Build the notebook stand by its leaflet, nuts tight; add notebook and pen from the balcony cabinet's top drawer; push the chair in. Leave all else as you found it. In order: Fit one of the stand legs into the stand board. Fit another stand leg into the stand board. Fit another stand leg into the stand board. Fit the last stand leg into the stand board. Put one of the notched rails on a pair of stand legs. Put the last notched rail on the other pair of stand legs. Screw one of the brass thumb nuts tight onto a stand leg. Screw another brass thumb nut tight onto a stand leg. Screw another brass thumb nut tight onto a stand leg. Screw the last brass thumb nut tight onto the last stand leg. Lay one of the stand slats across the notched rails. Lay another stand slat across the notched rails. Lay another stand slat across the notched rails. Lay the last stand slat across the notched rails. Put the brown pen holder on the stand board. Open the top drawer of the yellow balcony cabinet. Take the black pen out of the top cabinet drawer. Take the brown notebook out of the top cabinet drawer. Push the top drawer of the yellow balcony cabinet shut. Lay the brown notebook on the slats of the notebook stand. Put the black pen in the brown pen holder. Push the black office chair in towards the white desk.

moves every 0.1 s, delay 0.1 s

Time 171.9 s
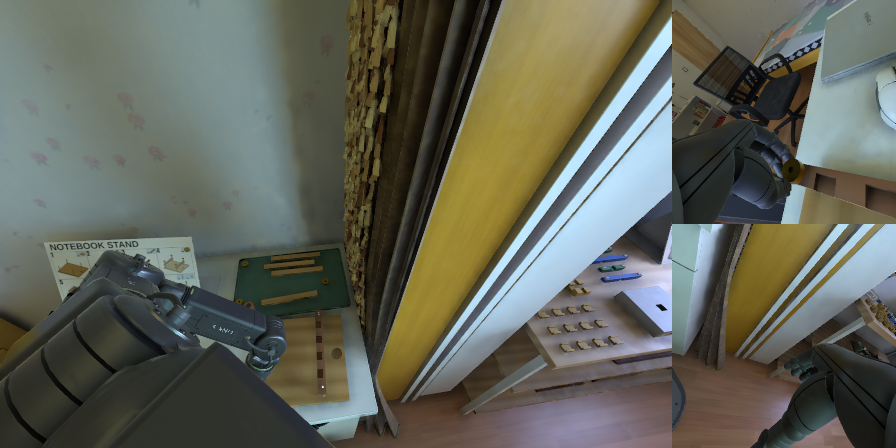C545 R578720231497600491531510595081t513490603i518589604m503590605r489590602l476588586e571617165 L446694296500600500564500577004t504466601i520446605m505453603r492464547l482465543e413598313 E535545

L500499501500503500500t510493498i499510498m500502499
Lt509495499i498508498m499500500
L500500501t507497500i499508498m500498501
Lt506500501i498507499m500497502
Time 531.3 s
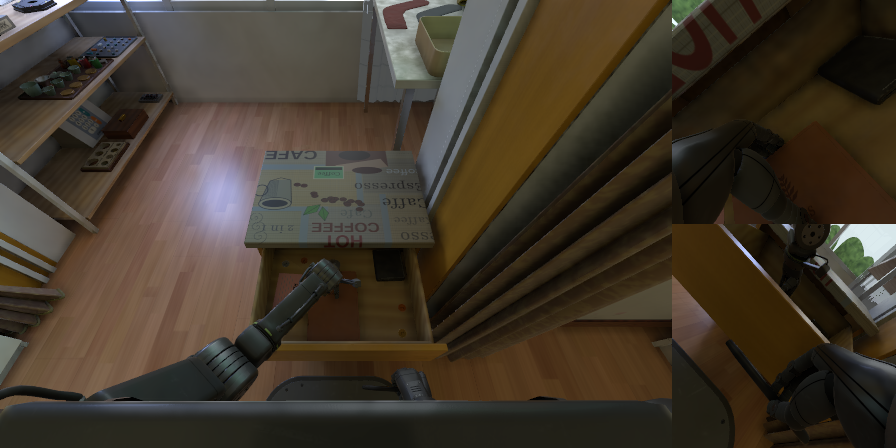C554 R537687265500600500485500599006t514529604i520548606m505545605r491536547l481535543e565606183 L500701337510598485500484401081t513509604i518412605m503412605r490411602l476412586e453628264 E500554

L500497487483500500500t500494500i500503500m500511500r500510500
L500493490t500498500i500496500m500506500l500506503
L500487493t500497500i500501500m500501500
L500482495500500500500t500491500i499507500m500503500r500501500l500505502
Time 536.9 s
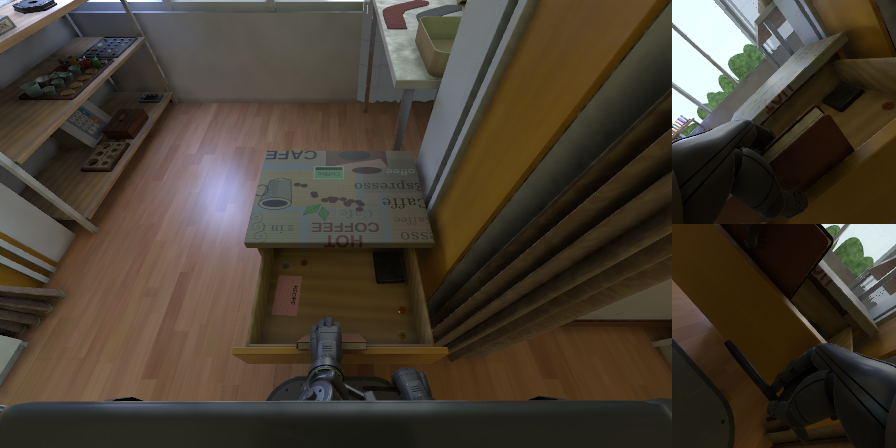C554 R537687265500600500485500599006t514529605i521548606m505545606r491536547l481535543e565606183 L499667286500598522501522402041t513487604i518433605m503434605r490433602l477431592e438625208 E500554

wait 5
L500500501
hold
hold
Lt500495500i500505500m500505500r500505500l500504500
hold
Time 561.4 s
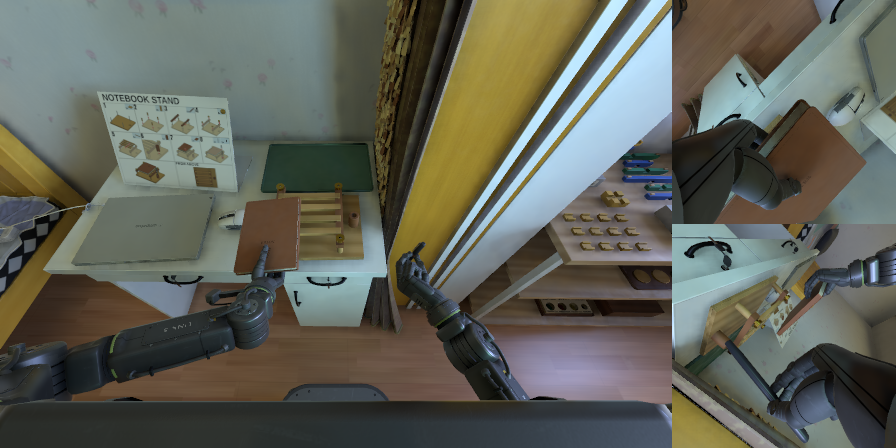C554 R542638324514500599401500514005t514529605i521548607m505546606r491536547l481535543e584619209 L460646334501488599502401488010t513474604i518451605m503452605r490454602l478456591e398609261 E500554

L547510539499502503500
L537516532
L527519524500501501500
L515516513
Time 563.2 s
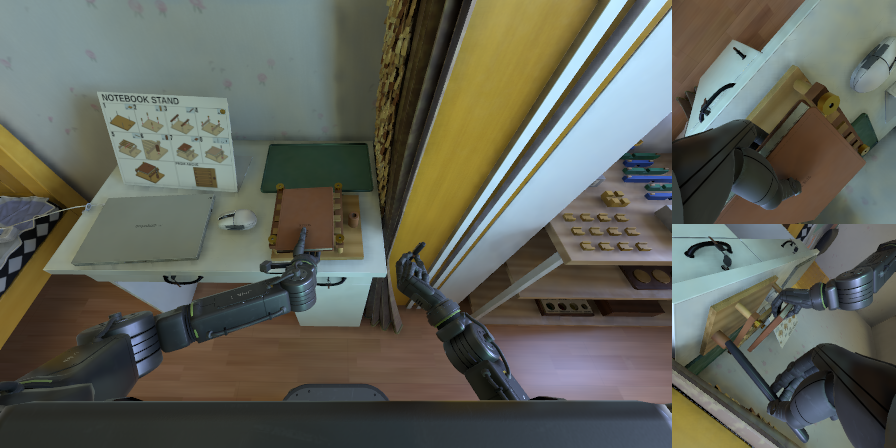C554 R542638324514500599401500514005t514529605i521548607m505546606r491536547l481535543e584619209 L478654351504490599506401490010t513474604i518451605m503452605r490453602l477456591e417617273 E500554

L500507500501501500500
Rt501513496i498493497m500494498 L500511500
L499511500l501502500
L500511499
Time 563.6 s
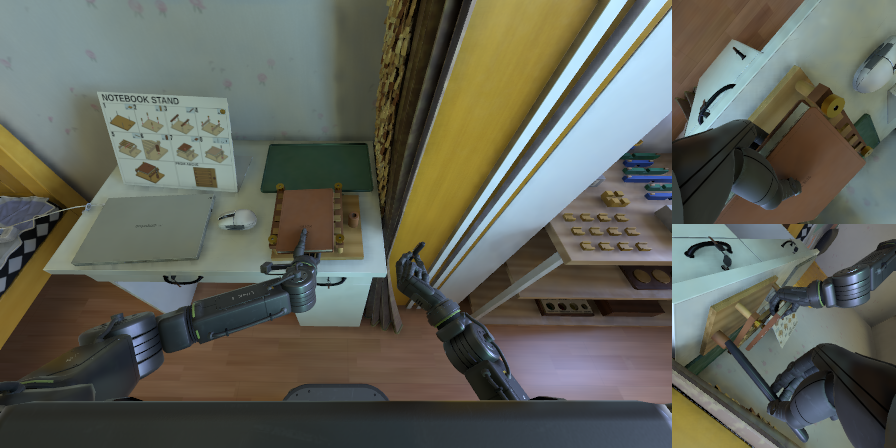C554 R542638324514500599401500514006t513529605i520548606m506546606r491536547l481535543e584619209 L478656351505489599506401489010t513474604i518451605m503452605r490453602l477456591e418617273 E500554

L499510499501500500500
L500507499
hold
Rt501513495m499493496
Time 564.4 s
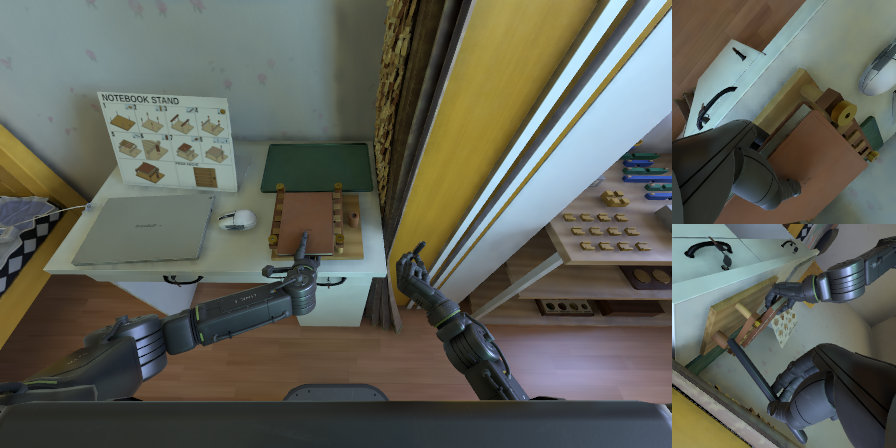C554 R542638324514500599401500514005t513529604i520548606m506545606r491536547l481535543e584619209 L478660351505489599506401489010t512475604i518452605m503452605r490453602l477456591e419618272 E500554

Lt500491497i499505498m500502499r500501500l500501500
Lt500501500i499500500m500499500r500499500l499500500
Li499498500l499499500
Lt500501500i499498500m500498500r500498500l500498500
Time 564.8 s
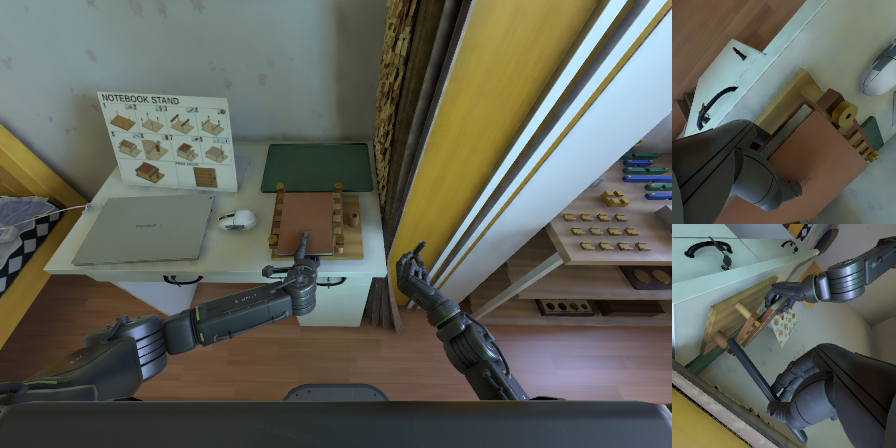C554 R542638324514500599401500514005t513529604i520548606m506545606r491536547l481535543e584619209 L478660351505489599506401489014t512477605i519451605m503451605r490452602l477455591e419618272 E500554

Lt500501500i499498500m500497500r500497500l500498500
Lt500504500i500494500m500493500r500492500l500494500
Lt500509499i500489500m500488500r500490500l499485500
Lt500515499i500484500m500485500r500487500l499483501
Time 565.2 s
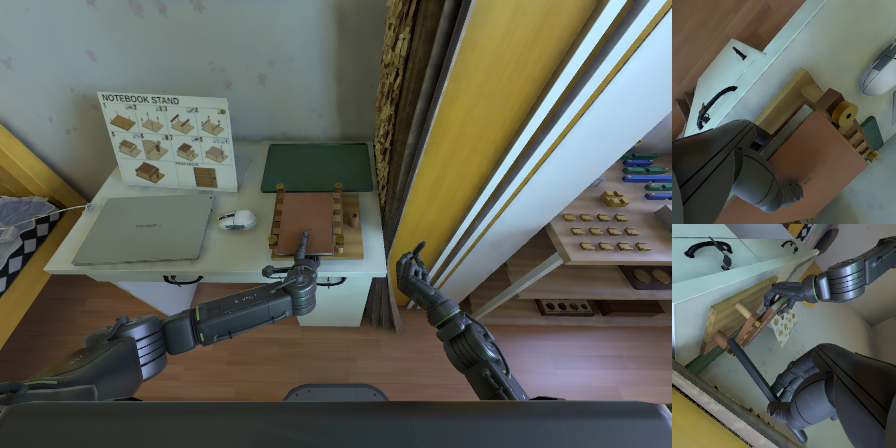C554 R542638324514500599401500514005t513529604i520548606m506545606r491536547l481535543e584619209 L478660351505489599506401489021t512479605i518446605m503446605r490447602l477450591e419618272 E500554

Lt501517499i499484500m500486500r500484500l500481501
Lt500509500m500490500r499487500l500486500
Lt500503500m500494500
Lt500498501l500496499
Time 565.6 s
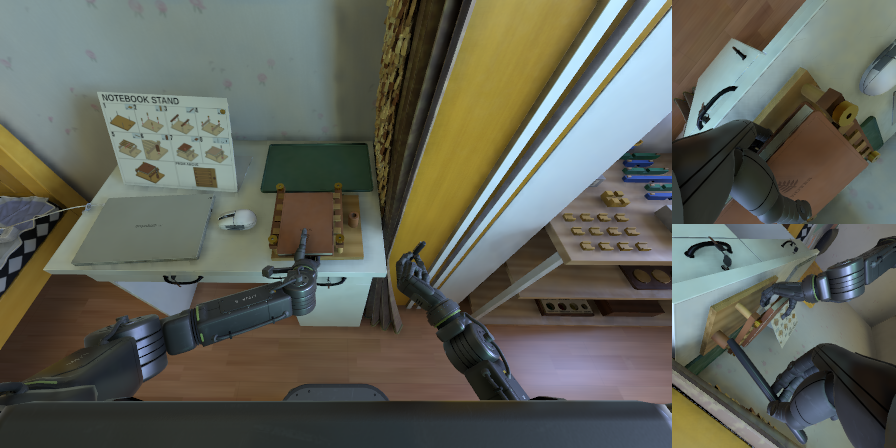C554 R542638324514500599401500514005t513529604i520548606m506545606r491536547l481535543e584619209 L478660351505489599506401488053t513495604i517429605m503430605r490430602l477429592e419619272 E500554

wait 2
L501499499
L502499499
hold
L503499499
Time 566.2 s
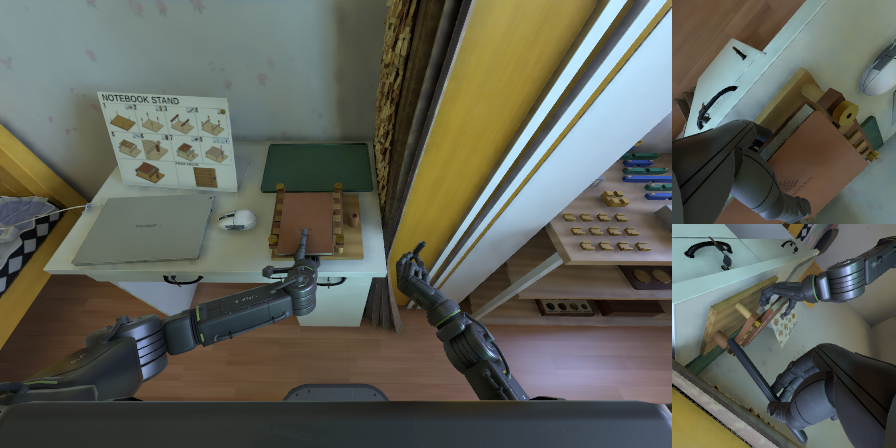C554 R542638324514500599401500514005t513529604i520548606m506545606r491536547l481535543e584619209 L479660351505489599506401488052t513493605i517428605m503428605r489428602l477426592e419619272 E500554

hold
L503500500
L502500504
L501500509
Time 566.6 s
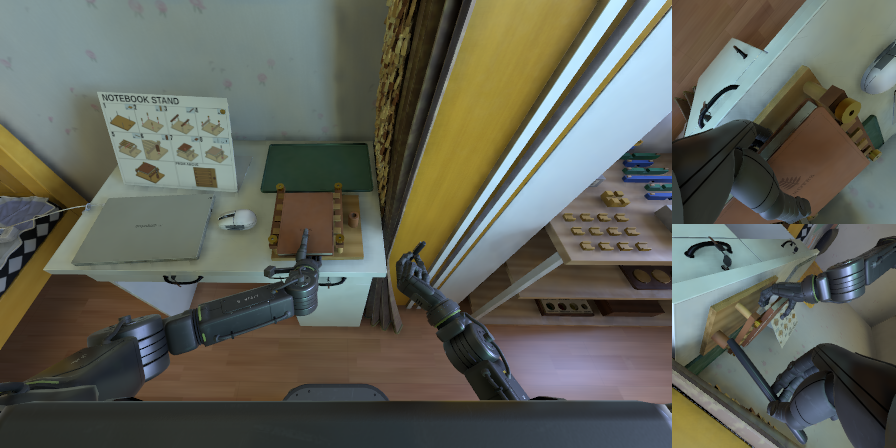C554 R542638324514500599401500514005t513529604i520548606m506545606r491536547l481535543e584619209 L479660351505489599506401488052t513493605i517428605m503428605r489428602l477426592e420619272 E500554

L500499513
L499499515
L499499516
L499500517t500500499
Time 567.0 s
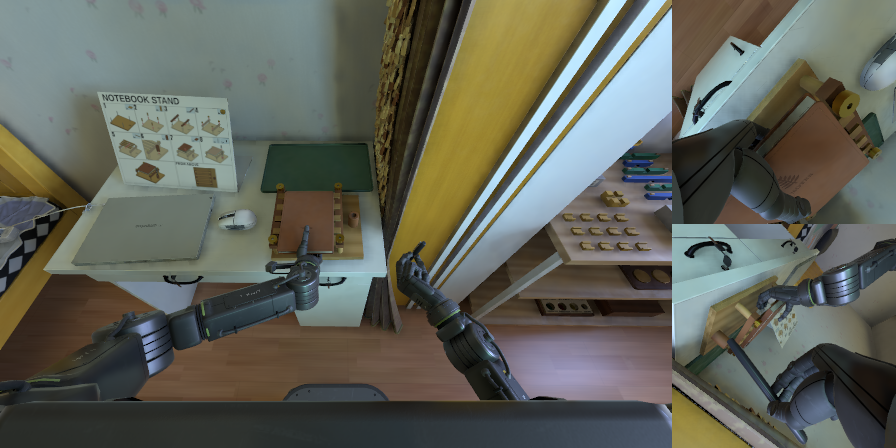C554 R542638324514500599401500514005t513529604i520548606m506545606r491536547l481535543e584619210 L480660355505489599506401488052t513493605i517428605m503428605r489428602l477426592e421618274 E500554

L499499517
L500499516
L500500516
L500500515
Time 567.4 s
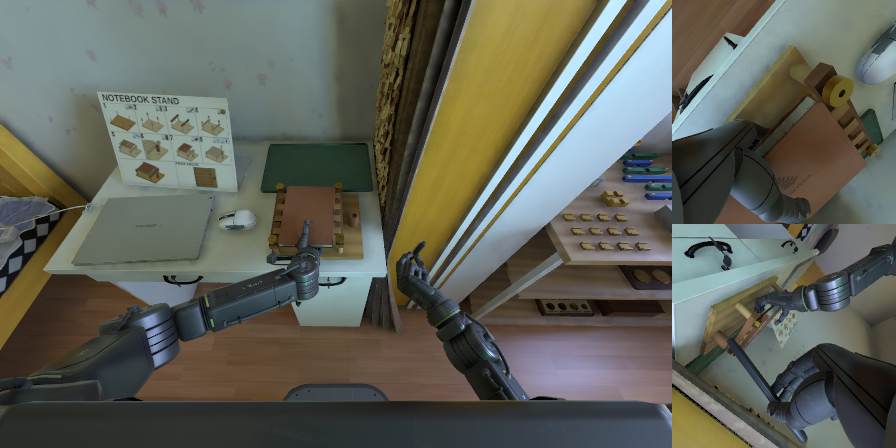C554 R542638324514500599401500514005t513529604i520548606m506545606r491536547l481535543e584619209 L479660360505489599506401488052t513493604i517428605m503428605r489428602l477426592e423618277 E500554

L499499511
L499499504
L499500488t500500501
L500500472
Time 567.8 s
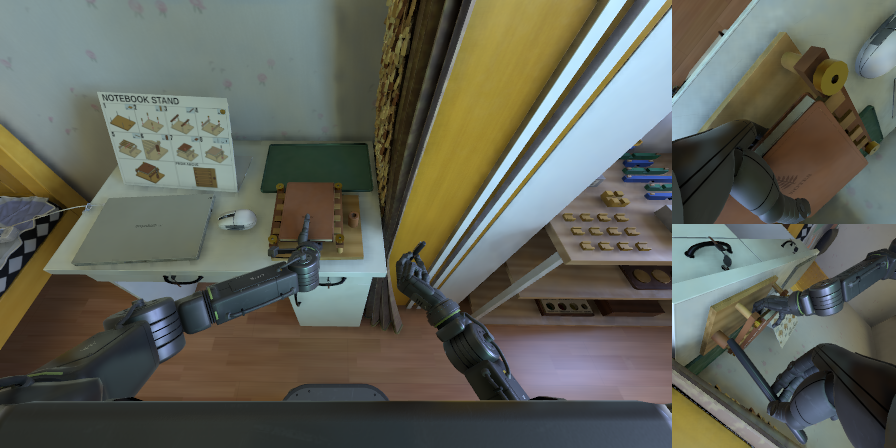C554 R542638324514500599401500514005t513529604i520548606m506545606r491536547l481535543e584619209 L479660364505489599506401488052t513493604i517428605m503428605r489428602l477426592e424617279 E500554

L500500455
L500498445500499498500
L495496442500495491500
R499499501 L490493445499489483500
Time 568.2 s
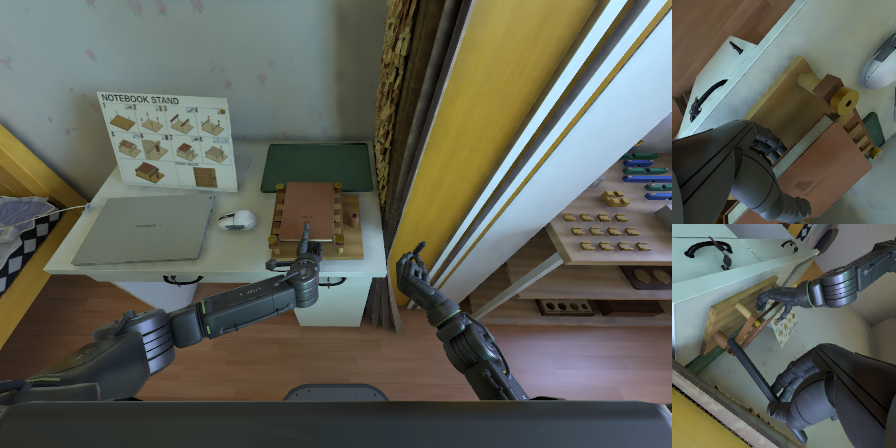C554 R542638324514500599401500514005t513529604i520548606m506545606r491536547l481535543e584619209 L480660353505489599505401489052t513493605i517428605m503428605r489428602l477426592e421619273 E500554

R493499511501500499500 L483490454499483474500e481505467
R486499524501501498500 L479487464499478467500
R478498536502501497500 L477485472499476463500
R474498543502501496500 L476485477499475461500
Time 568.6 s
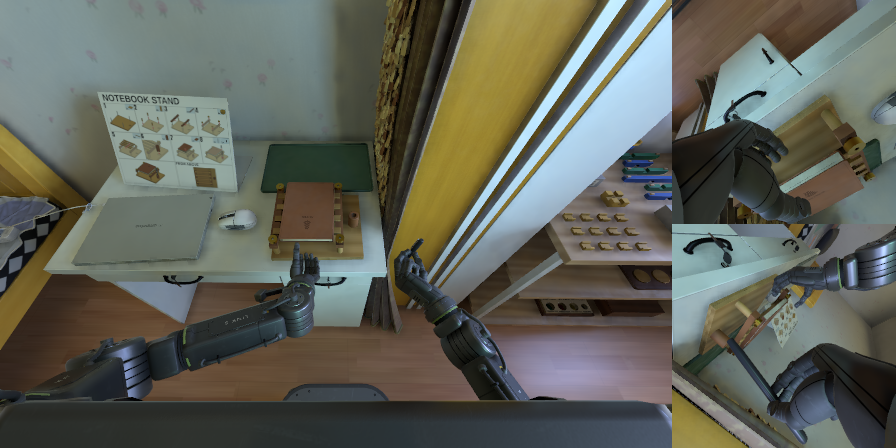C554 R541637327514499599401500514005t513529604i520548606m506545606r491536547l481535543e584620213 L475658338488492599484402490052t513493605i517428605m503428605r489428602l477426592e414620263 E500554

R472497546502500495500 L476486480499475460500
R472497547502500495500 L478487483499474460500
R472497548502500495500 L479489486500474460500
R472497548502501495500 L481490489500474461500
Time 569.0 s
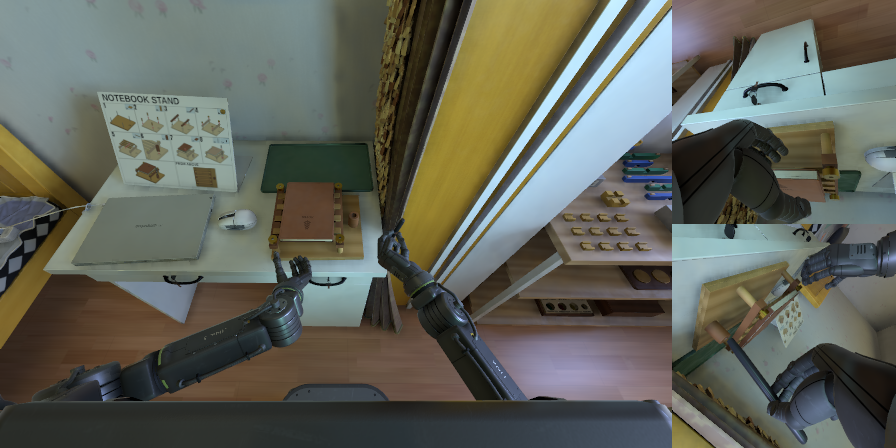C554 R533637341515495599401504515005t513529604i520548606m506545606r491536547l481535543e580626227 L467654331461504592448416482052t513493605i517428605m503428605r489428602l477426592e410621253 E500554

R471496548502501495500 L483491492500475461500
R471496548502501495500 L484492495500475461500
R471496548503500496500 L484492497500475461500
R472498547502500496500 L484493498501474461500
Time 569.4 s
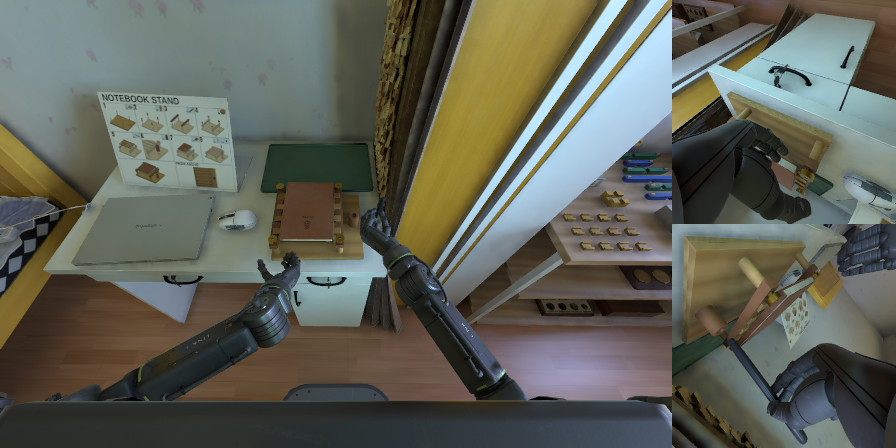C554 R524636356516492598402509517005t513529604i520548606m506545606r491536547l481535543e574629243 L461652328444526579425444465052t513493605i517428605m503428605r489428602l477426592e408621245 E500554

R473500546502500496500 L485493498501475461500
R475504542502501496500 L486492498501475461500e500501479
R482512530 L488492499501475461500e502501480
R489519516501500498500 L489491500501475461500
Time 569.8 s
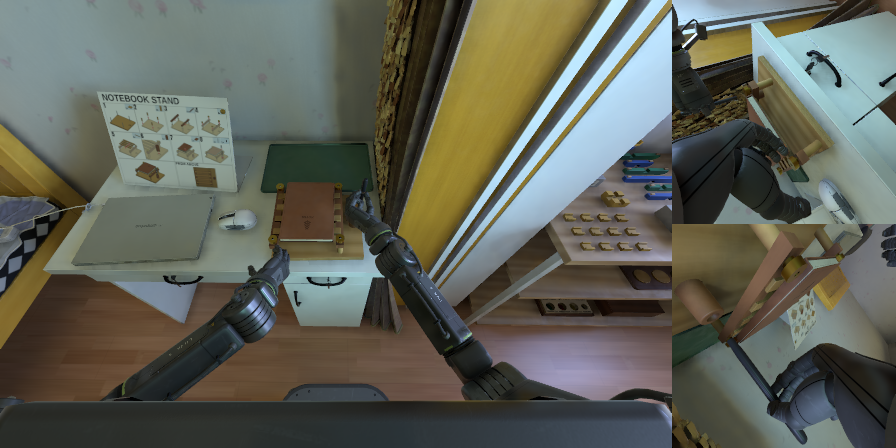C554 R515636371516488598402513518005t513529604i520548606m506545606r491536547l481535543e564629257 L456651327441551562421478443052t513493605i517428605m503428605r489428602l477426592e408621238 E500554

R495518505 L492491501502476461500
L495491501503476461500
L498491502503476461500
R501501499499500500500 L499491503503476460500
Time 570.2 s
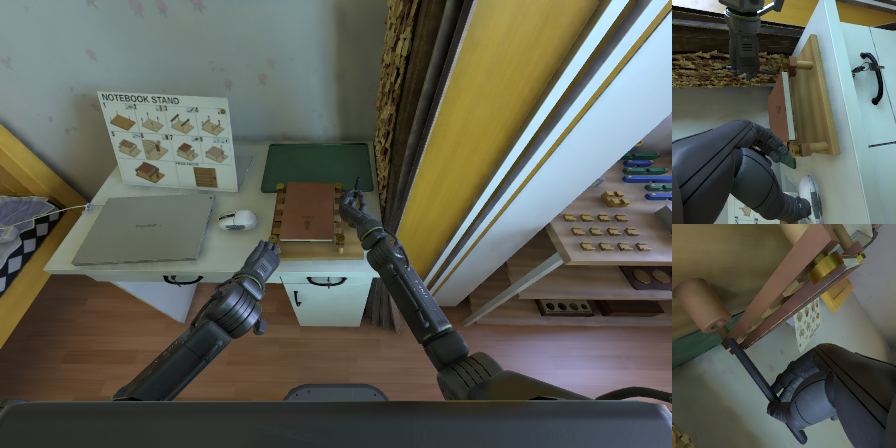C554 R513641375516487598403514518005t513529604i520548606m506545606r491536547l481535543e556629260 L454649327453574549436510424052t513493605i517428605m503428605r489428602l477426592e410622232 E500554

L500491503504477460500
L500491503504477460500
Ri500494498 L500491503504477461500
L500492503504478463500
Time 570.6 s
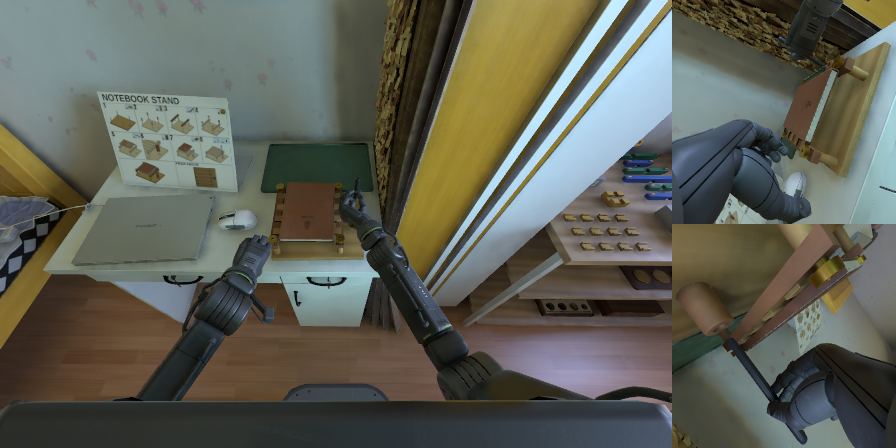C554 R513641375516488598403514518005t513529604i520548606m506545606r491536547l481535543e556629260 L454647328477588543468534412052t513493605i517428605m503428605r489428602l477426592e418625225 E500554

L500494501503483473500
L500497500502490484500
hold
hold
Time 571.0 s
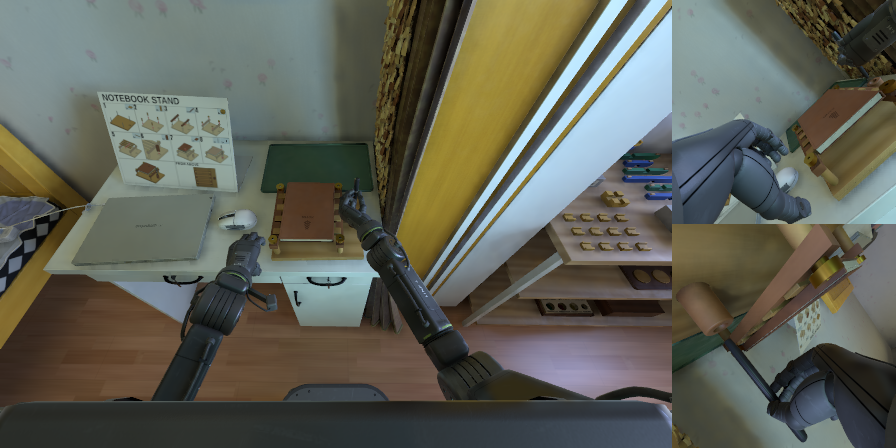C554 R513641375516488598403514518005t513529604i521548606m506545606r491536547l481535543e556629260 L455645329499590543499543410052t513493605i517428605m503428605r489428602l477426592e427627220 E500554

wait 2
L501499499
hold
L502498499
hold
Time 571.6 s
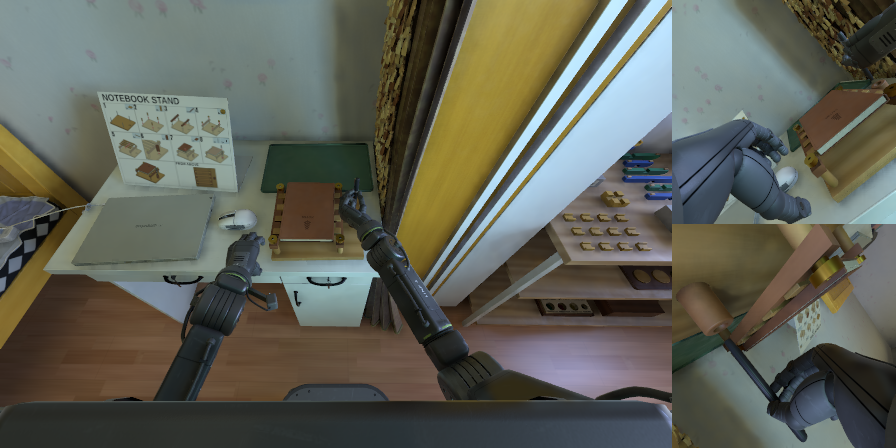C554 R513641375516488598403514518005t513529604i521548606m506545606r491536547l481535543e556629260 L455645329500590543501543410052t513493605i517428605m503428605r489428602l477426592e428627219 E500554

L502499499
hold
hold
hold
R500499499498500500500
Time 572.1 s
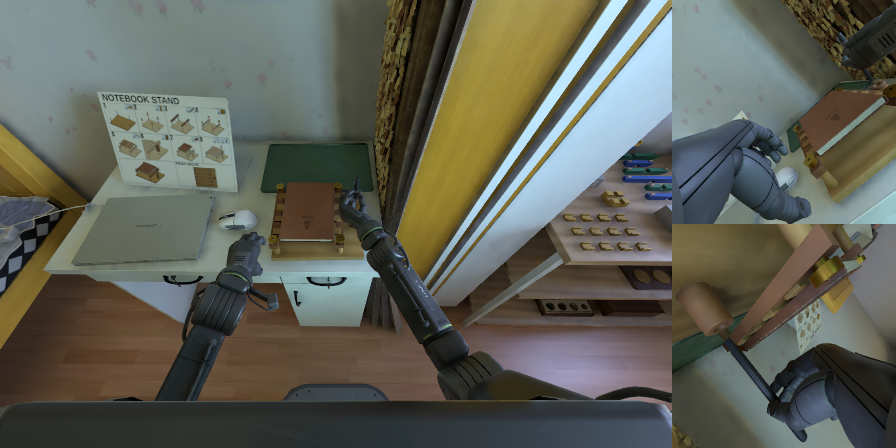C554 R513641375516488598403514518005t513529604i521548606m506545606r491536547l481535543e556629260 L455645329500590543501543410052t513493605i517428605m503428605r489428602l477426592e428627219 E500554

R500499499496501500500
R500499499494501500500
R500500499493501500500
Rt502514495i498495498m499493496
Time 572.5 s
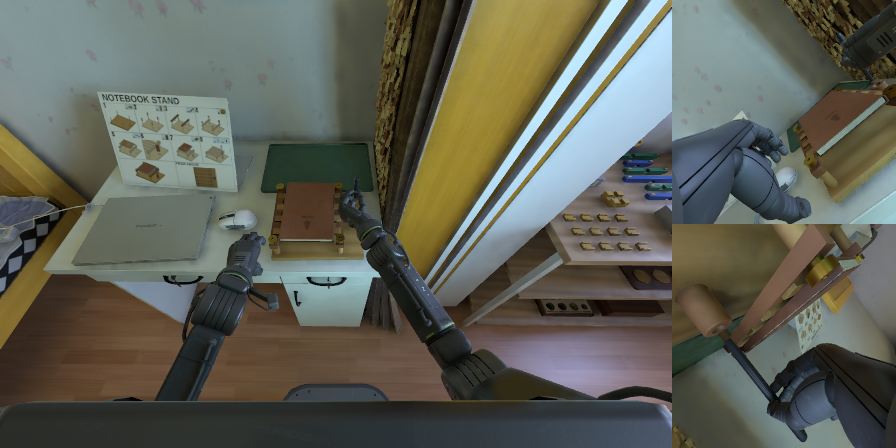C554 R512641375517491598403515518005t513529604i521548606m506545606r491536547l481535543e559629261 L455645329500590543501543410052t513493605i517428605m503428605r489428602l477426592e428627219 E500554

hold
hold
hold
hold
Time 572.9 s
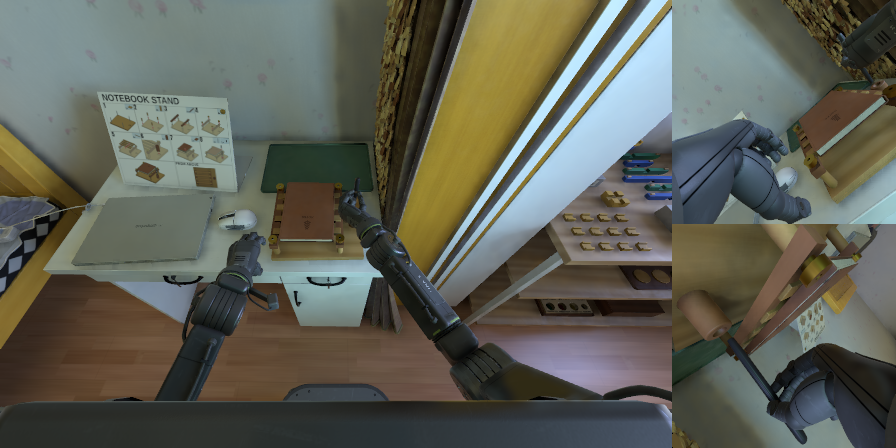C554 R512642375517495598403516518005t514529604i521549606m505545605r491536547l481535543e562628263 L455645329500590543501543410052t513493605i517428605m503428605r489428602l477426592e428627219 E500554

R501500499499499498500
R501500500498499496500
R501500500497500495500
R501499500497500495500
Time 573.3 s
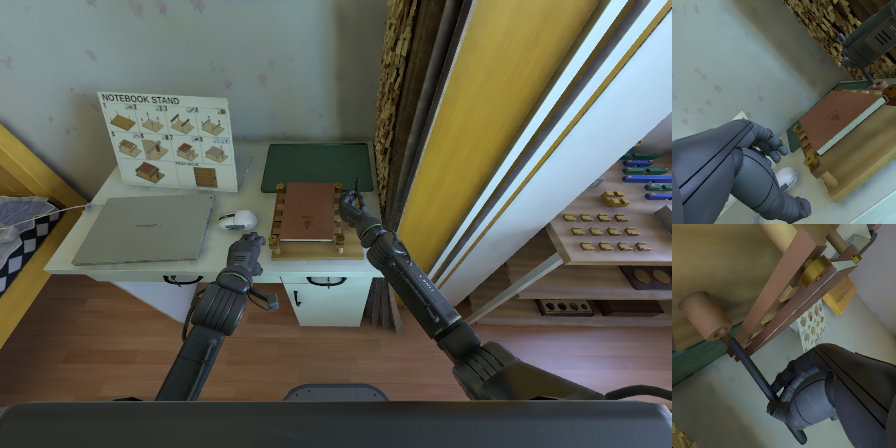C554 R513642375516496599403517517005t514529604i521549606m505545605r491536547l481535543e564627264 L455645329500590543501543410052t513493605i517428605m503428605r489428602l477426592e428627219 E500554

hold
hold
hold
hold
